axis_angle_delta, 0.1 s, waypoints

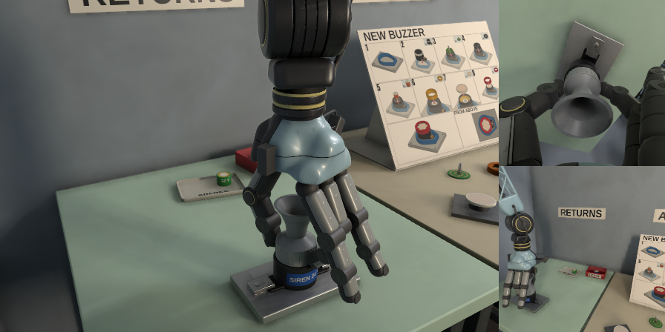R 481 -36 69, 0 0 -100, -92 -39 0, 45, tips 0 -35 175, 30 103 174, 0 33 177, -30 99 175. Camera 90 199 374, 84 -37 -39, -41 -91 -2

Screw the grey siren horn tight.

position: 0.2 -0.3 -0.1; rotation: -0.02 0.03 1.00 0.8; gripper: 4.2; thumb: 0.0 -0.1 0.0; index: 0.0 0.2 -0.1; ring: 0.0 0.0 0.0
